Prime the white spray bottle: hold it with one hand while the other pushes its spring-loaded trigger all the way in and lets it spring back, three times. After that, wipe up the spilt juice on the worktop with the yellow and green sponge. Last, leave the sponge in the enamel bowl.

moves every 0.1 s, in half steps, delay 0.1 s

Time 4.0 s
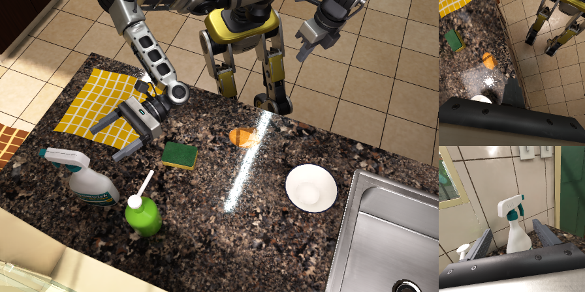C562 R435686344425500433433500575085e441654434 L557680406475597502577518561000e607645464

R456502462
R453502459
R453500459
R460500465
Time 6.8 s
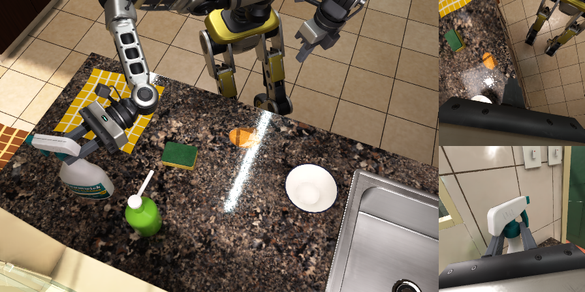C562 R420672330425500433433500575032e442653434 L557680405475597502577518561000e607645464

R511488504500492500500 L497498495501494506500
R518480507502484500500 L491498487502488512500
R526470507504474499500 L486496480502482518500e507520486
R535464509506468499500 L483496475503478524500e511526483
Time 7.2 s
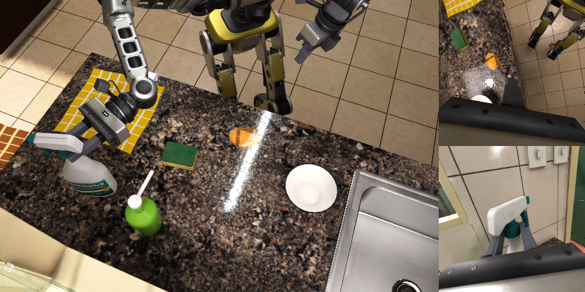C562 R422670331431502427427500569032e440653437 L555680403470595502572522565000e607646463

R539462510506466499500 L482494471505474525500e511528483
R541462510504464499500 L484494471505474525500e511528483
R541460510504464499500 L482494471505474525500e511530485
R541460512504464499500 L482494471505474525500e511530485
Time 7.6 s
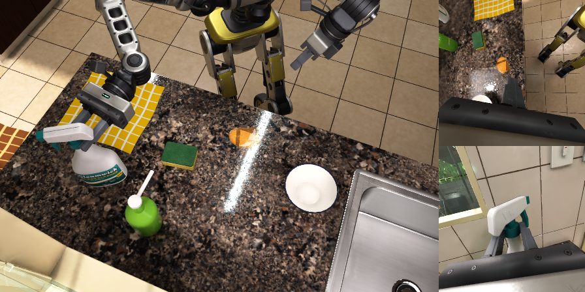C562 R431663333453507412412498547032e433652448 L551679397453588498554531578000e609652460

R542458514504464499500 L483492469505474525500
R542462514506464499500 L483492469503474526500
R544466516506464499500 L481492469503476526500
R551466518504464497500 L483492469505476525500
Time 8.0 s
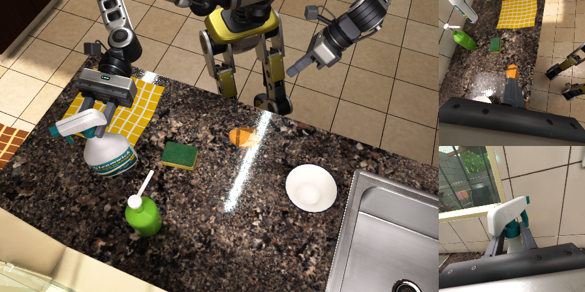C562 R440656335479513403402498521032e431649457 L547677390438578490531536588000e611657457

R557474521502464498500 L481492469505474525500e514528491
R562480524500464498500 L483492469503474526500
R569486529500464498500 L485492468503474526500
R576492534500464498500 L485492468505474525500
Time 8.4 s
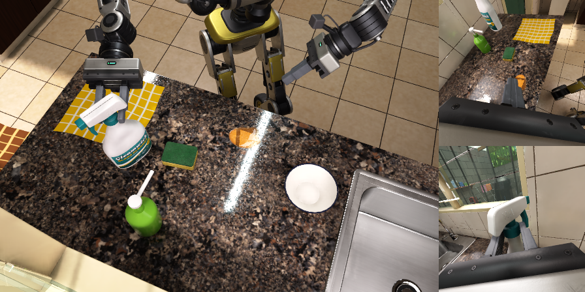C562 R452652340506514401400500494032e434643464 L544675383427565480507536593000e614662455

R583498536500462498500 L485490468505474525500
R587506537498462498500 L485490468503474526500
R594512542496464499500 L485492468503474526500
R599516545495464497500e478522504 L485492466505474525500
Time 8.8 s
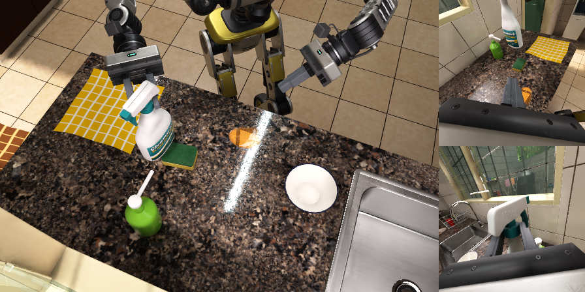C562 R470652348533513406406501467032e439636469 L540674376421552468483532593000e616666455

R601520547495462495500e475528497 L485492466505474525500
R603522546495464495500e471536488 L487492468505476525500
R602524549495464497500e469542480 L489492467505476525500
R602522551493464497500e474540473 L487492468503474526500
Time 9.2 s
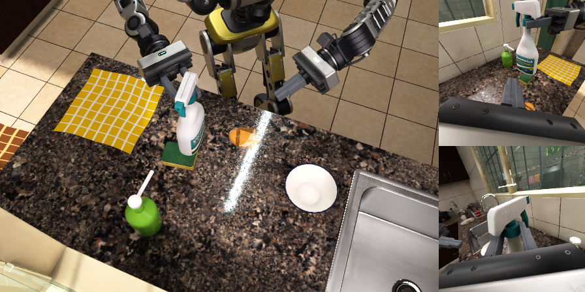C562 R492657357557508418418502443032e433643469 L537672368420538455460522589000e617669454

R602522551493464497500e478540464 L487492468503474526500
R600524551495464495500e485540456 L489490467505474525500
R598524550495464497500 L489492467505476525500
R589522545495468497500 L490492471502478522500
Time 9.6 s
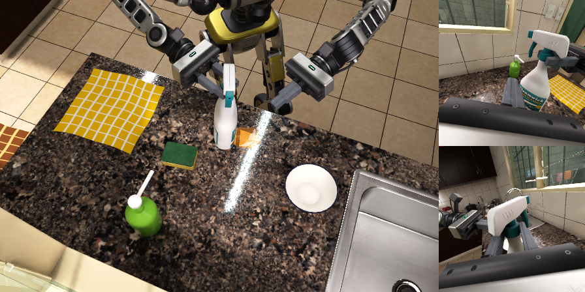C562 R514663368576503436436501424032e427653461 L535670361424525440441509580000e616669454

R568516535497476496500 L494494479504482518500
R544510526498482498500 L495496487502488512500
R523504514498490500500 L497498495501494506500
R511500506 L500498498
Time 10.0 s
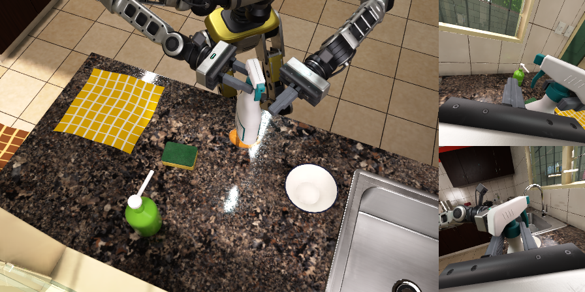C562 R527666374586500449449499414032e427659453 L533670357428518433432500573000e613668453

L500498500500498500500
hold
R498498500500500498500
hold
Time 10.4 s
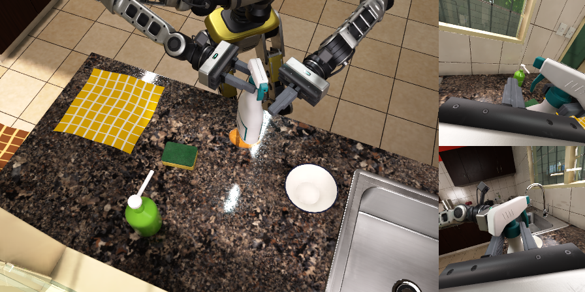C562 R527666375586501449449500414032e428659452 L533669357429518432431500572000e613667453

R500496500
hold
R500496502
hold
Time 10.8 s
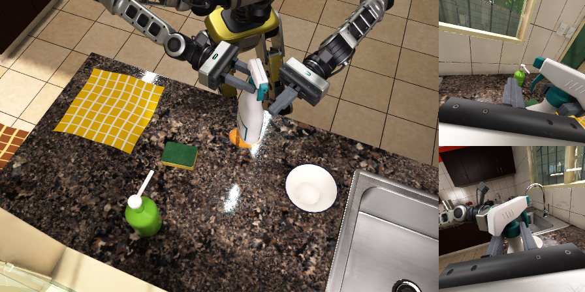C562 R527666375586500449449500414032e427659452 L533669357429518432431500572000e613667453

L491502506
L479508517
L473508528
L482502534
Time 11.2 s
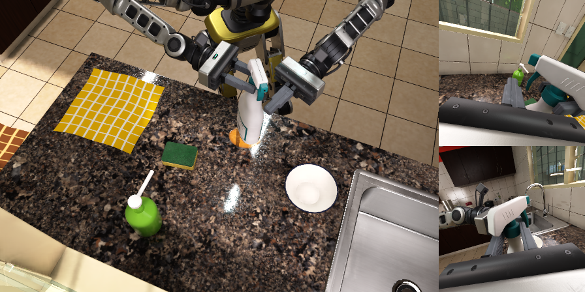C562 R527667375586500449449500414032e427659452 L530671359429518432431500572000e613666454

L491498537
L493498536
L488498541
L486498542
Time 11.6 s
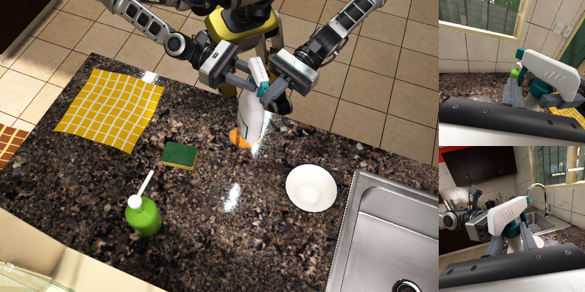C562 R528666376587500451451500413032e427659452 L529671365430517431430500571000e614658457

L487498537
hold
hold
hold
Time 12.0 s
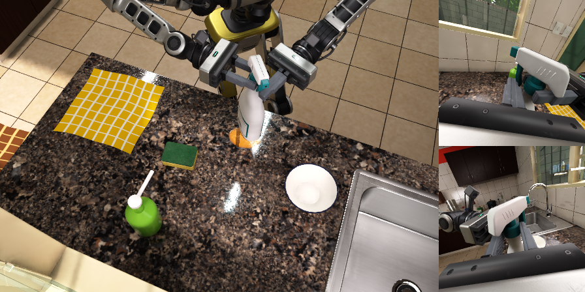C562 R528666377588500452452500412032e428658453 L528670368431517430429500570000e614652461

hold
L492500502
L496500482
L501502467
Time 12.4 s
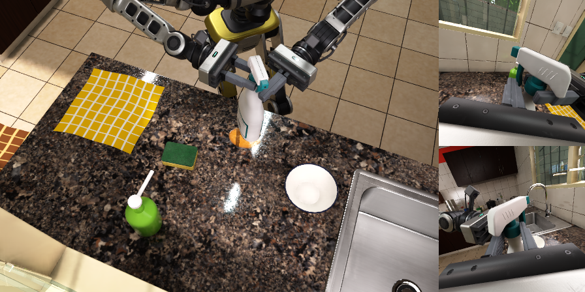C562 R528666376587500451451500413032e428658453 L529671366431518430429500571000e614654460

L501502467
L502502477
L503500485
L499498506
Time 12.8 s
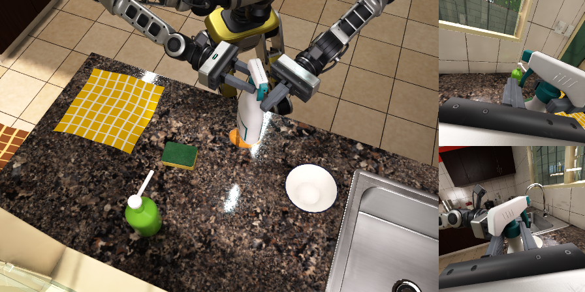C562 R527667375586500449449500414032e427659452 L529671360429518432430500572000e613663455

L495498526
L493496538
L489496545
L487496546
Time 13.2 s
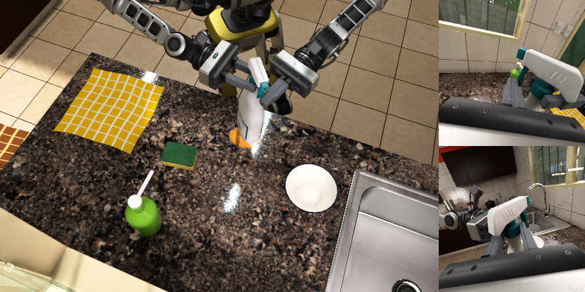C562 R528666376587500451451500413032e427659452 L529671364430517431430500571000e614660457

L486496540
L489498529
L490498520
L492500500
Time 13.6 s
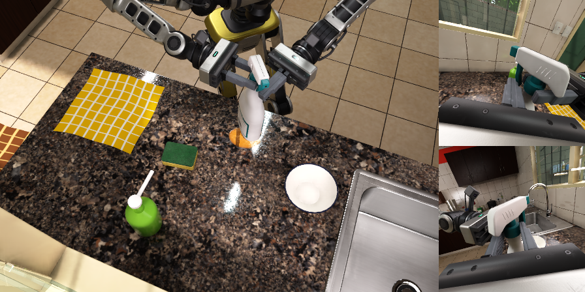C562 R528666377588500452452500412032e428658453 L528671368431517430429500570000e614652461

L496500480
L501500467
L503500467
L502500477
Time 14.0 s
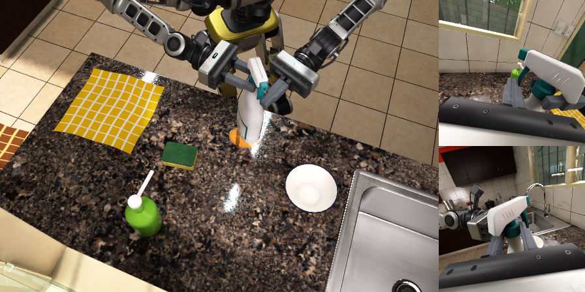C562 R527666375586500450450500414032e427659452 L529671362430518431430500571000e614659457

L503500487
L500500508
L495498526
L491496538
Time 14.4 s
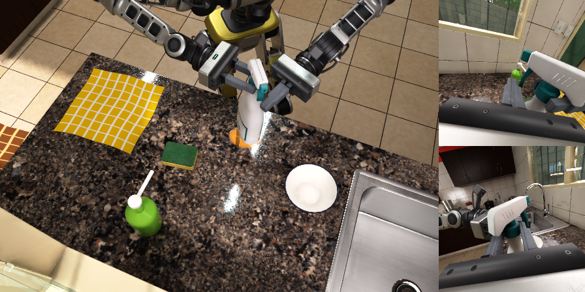C562 R527667375586500449449500414032e427659452 L529671361429518432431500572000e613664455

L489496545500502500500
L487496546
L488496539
L489496529
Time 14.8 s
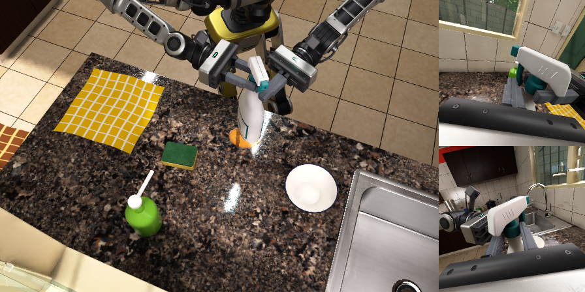C562 R528666376587500451451500413032e427659452 L528671368430517431430500571000e615655459

L487498519
R494500483500506500500 L492500500
L496500480
L503500463
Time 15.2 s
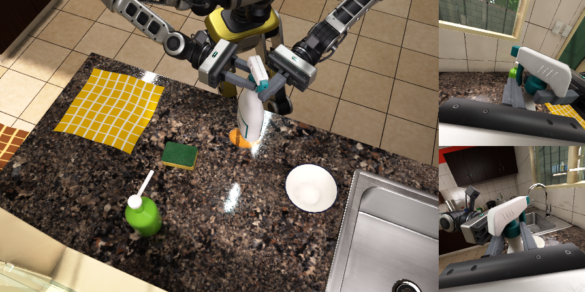C562 R527666376587500451451500413032e428658453 L528671366430518431430500571000e614655459

L506500458
L505502462
L510502467
L505500483
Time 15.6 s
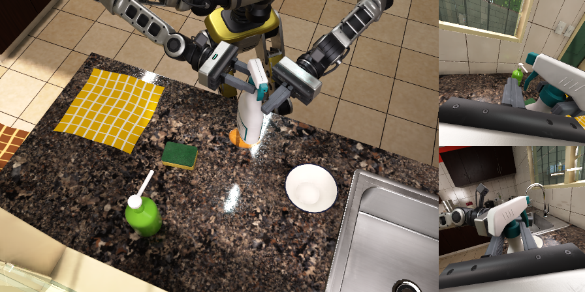C562 R527667375586500450450500414032e427659452 L530671358429518432431500572000e612667453

hold
hold
hold
hold
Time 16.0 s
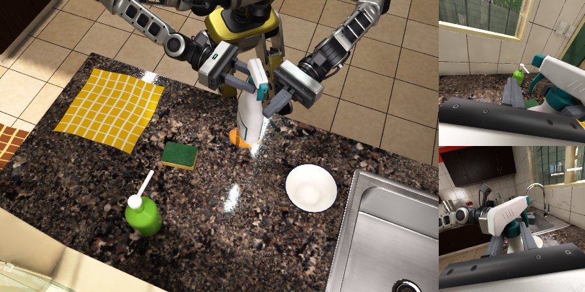C562 R527667375586500450450500414032e428659452 L530671356429518432431500572000e611669452

hold
L498498502
hold
hold
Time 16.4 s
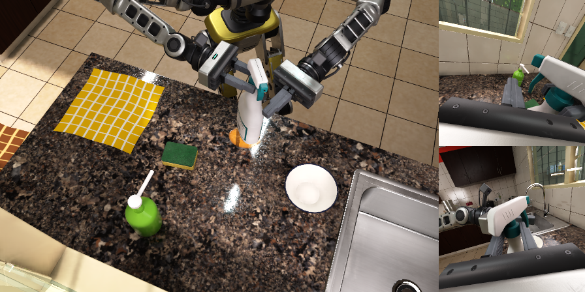C562 R527667375586500450450500414032e427659452 L530671356429517432431500572000e611669452

hold
R480490490500508500500 L521494514
R452484477502518500500 L546488527e550474525
R428476466502526502500 L571484541e573472538
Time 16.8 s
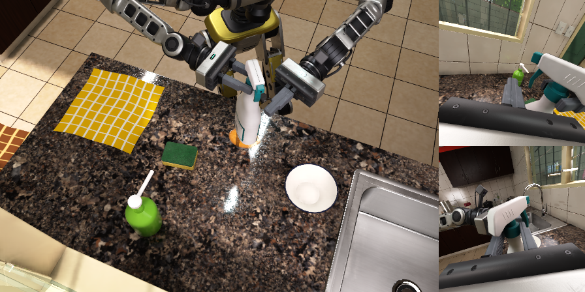C562 R524666373584501446446501416032e427658453 L533670358429518432431500572000e613668453

R412472457505532503500 L585486548e585482546
R402470450505536503500 L594488552e590496553
R398468451504536501500 L597492554500500500500e587504556
R396468452502536502500 L592494553e581512557
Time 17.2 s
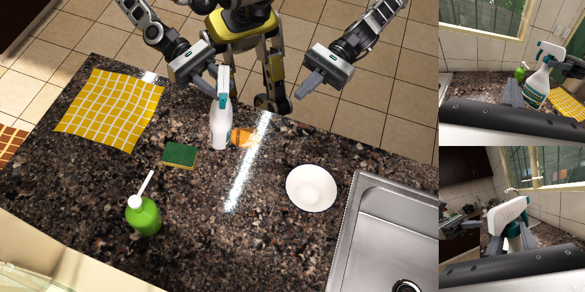C562 R505661364570506429428502430032e429650463 L551668368429517432431500572000e630664462

R396468452503536504500 L586494550e570518555
R398470451505538503500 L569496539
R399470453505538503500 L546496527
R399472453505538503500 L523498514
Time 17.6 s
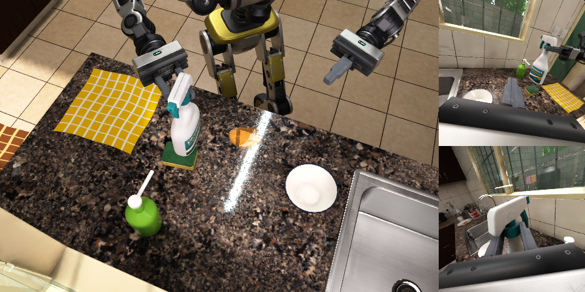C562 R484655354548510413412502452032e434642469 L568667377429517432431500572000e645667474

R399476455505536503500
R406480460503536504500
R413486465501538504500
R420494467500538502500
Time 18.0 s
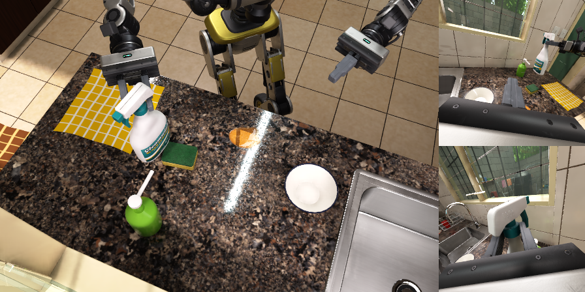C562 R462651344523514404403501477032e440636469 L570667378429517432431500572000e647668476

R425500470500538500500
R434506475498536500500
R441510479496536503500
R445516482495536503500
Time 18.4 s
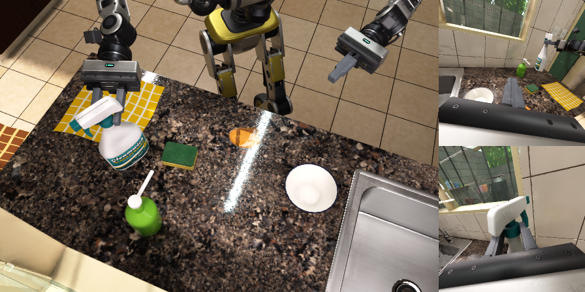C562 R447653338495514401400499505032e432646463 L569667378429517432431500572000e647668476

R452520485494536501500
R457526488494536501500
R461526490494536501500
R463528491493536504500
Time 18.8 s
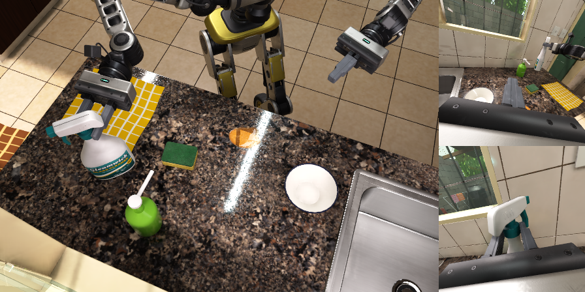C562 R436659334468510406405498532032e429654455 L569667378429518432431500572000e647668476

R462528491493536504500
R462530491495536503500
R462528491494536501500
R464530493493536504500
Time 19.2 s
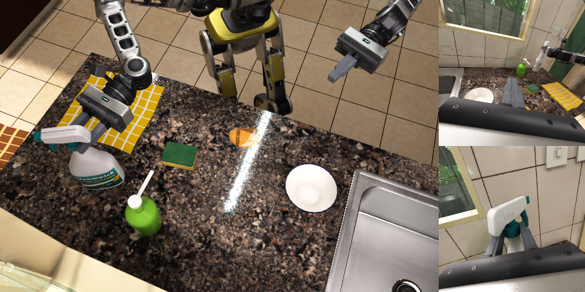C562 R427666332443505418418499557032e432656446 L569667378429518432431500572000e647668476

R466534495493534504500
R477552497496524503500
R487568498498514500500
R494562501
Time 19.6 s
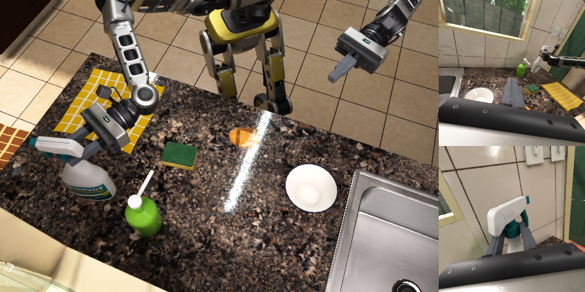C562 R420676330427501432432500573032e439657435 L569667378429517432431500572000e647668476

R498542502
R502526502e510498490
R500518502e514492489
R500508502
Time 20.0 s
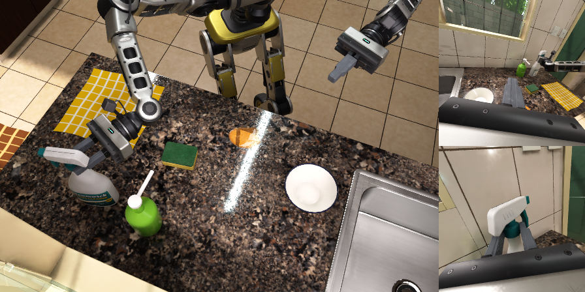C562 R420686330426501433433501574032e441659432 L569667378429517432431500572000e647668476

hold
hold
hold
hold
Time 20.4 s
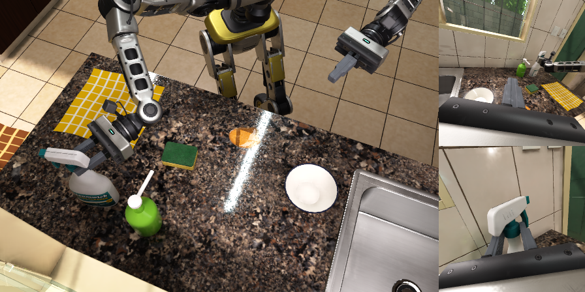C562 R420687330426500433433501574032e441658431 L569667378429517432431500572000e647668476

hold
R500500502500502502540
R500500502500502502540
R500502500500500500540
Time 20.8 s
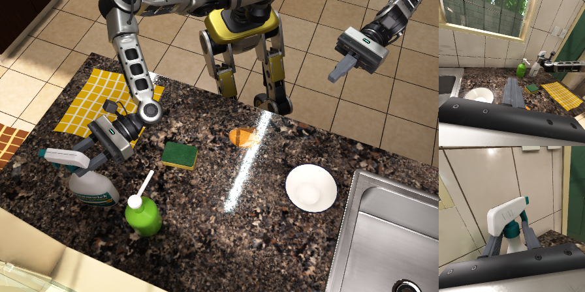C562 R420687331425500434434500575056e442658431 L569667378429517432431500572000e647668476

R500504500502500500514
hold
R500500500500500500500
hold
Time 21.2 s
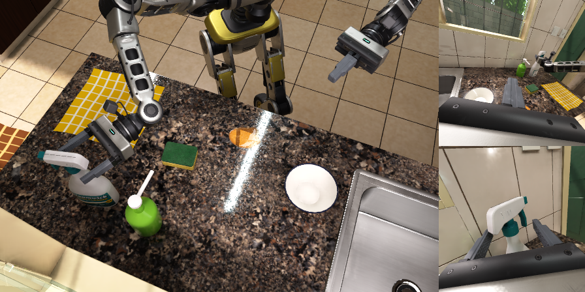C562 R420687331425500434434500575085e442658431 L570667378429517432431500572000e647668476

hold
hold
R520502516500500500503e511478504 L500500500500500500540
R538502535e514466509 L500500500500500500540
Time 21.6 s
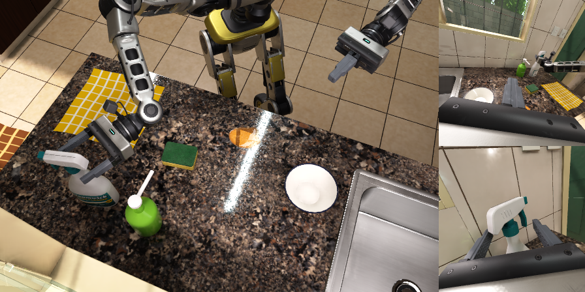C562 R420687331425500434434500575085e442658431 L570667378429517432431500572000e647668476

R555496550 L500500500500500500540
R561500557502500498500 L500500500500500500513
R557508552504502489500
R550514543506506480500
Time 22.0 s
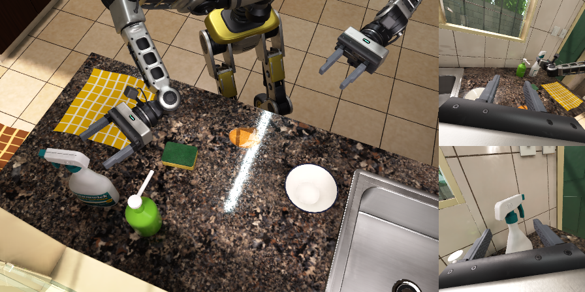C562 R432687342426502433433501574088e443652434 L569667378429517432431500572050e647668476

R534518528509506472500
R522520516509506465500
R514522509509508463500
R514522509509508463500
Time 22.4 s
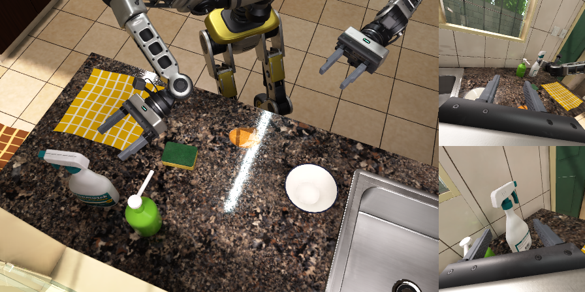C562 R439691347425522437438510578088e442651436 L569667378429517432431500572050e647668476

R514524509511508463500
R516522509511506463500
R516522509509506463500e485518505
R517522511509508463500e484518503
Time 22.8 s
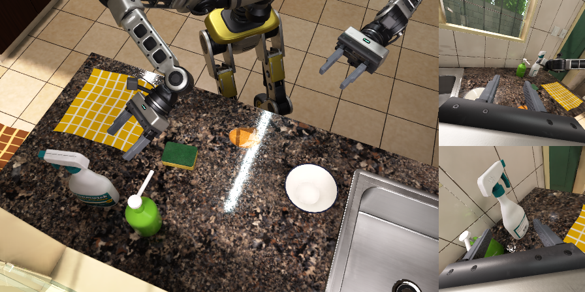C562 R442696349432546444446520582088e440652437 L570667378429517432431500572050e647668476

R517520511511508463500e488514502
R518520511511508463500e488514502
R518520511509506463500
R518520509509506465500
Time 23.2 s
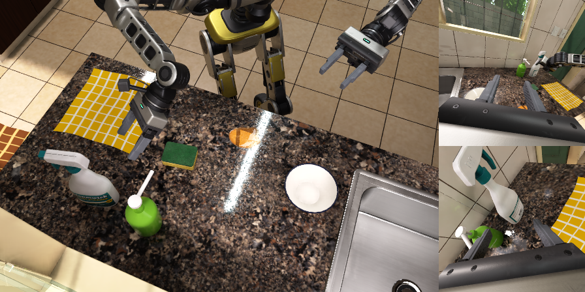C562 R446700351444567452458528586088e437656438 L570667378429517432431500572050e647668476

R518520511509508465500
R520520510511508463500
R520520510511506463500
R520518510509506463500
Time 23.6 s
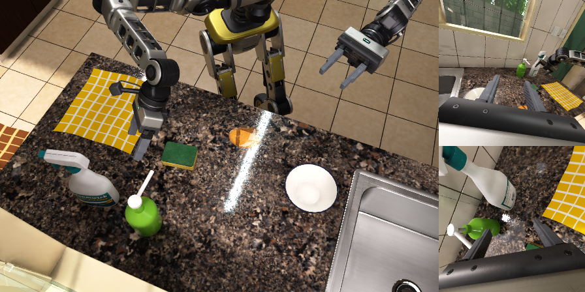C562 R451704354463583459471531591088e435659438 L570667378429517432431500572050e647668476

R520518510509508463500
R520516510509508463500
R520516510511506465500
R520516510511506465500
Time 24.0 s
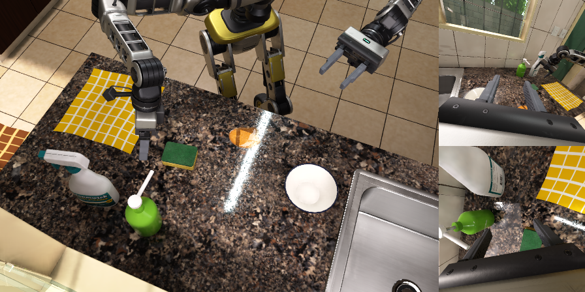C562 R455708356485593467484531594088e433663438 L570667378429517432431500572050e647668476

R522516510509508463500
R522514510509508463500
R522514510509506463500
R522514510509506463500
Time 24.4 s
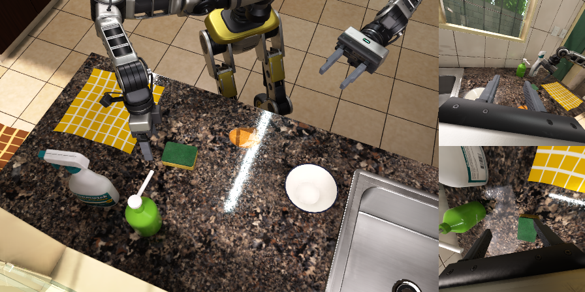C562 R460711358509596474497526596088e430668439 L569667378429517432431500572050e647668476

R522514510511508463500
R522512510511508463500
R522512510509506465500
R520510510509506465500
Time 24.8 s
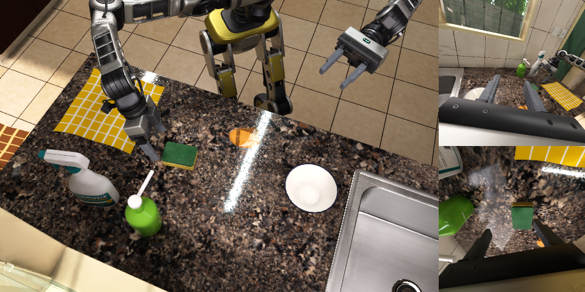C562 R465714360534592480508518598088e428674440 L570667378429517432431500572050e647668476

R520510510509506463500
R522510510509508463500
R520510508509508465500
R518508507510506467500
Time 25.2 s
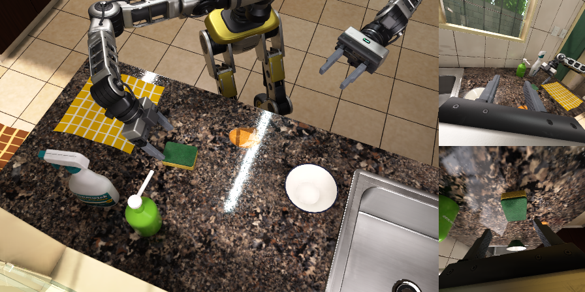C562 R469716362556581483517508598088e426681441 L569667378429517432431500572050e647668476

R513506505507504474500
R509504504505502483500
R505502503502502491500
hold
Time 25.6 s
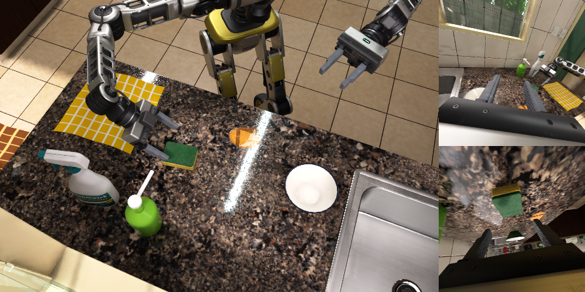C562 R472717363569571485520500598088e424685442 L570667378429517432431500572050e647668476

R502500500500500498500
hold
hold
hold
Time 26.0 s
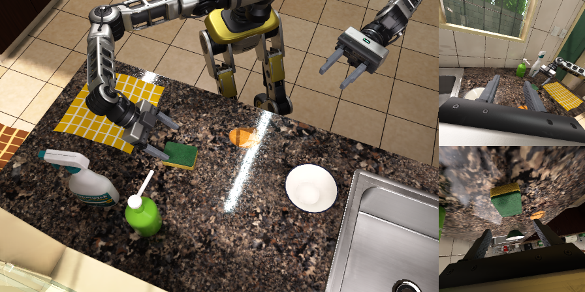C562 R472717363569570485521500598088e424686442 L570667378429517432431500572050e647668476

hold
hold
hold
hold
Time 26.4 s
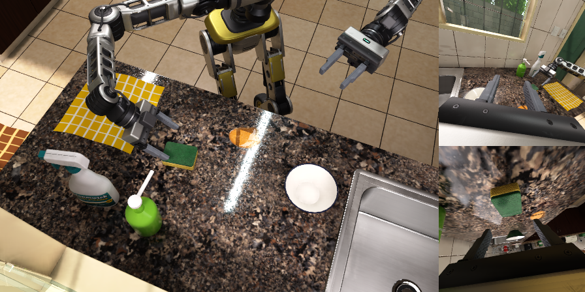C562 R472717363569570485521500598088e424686442 L570667378429517432431500572050e647668476

R504516499 L502500498
R510532498
R514546497
R516550497
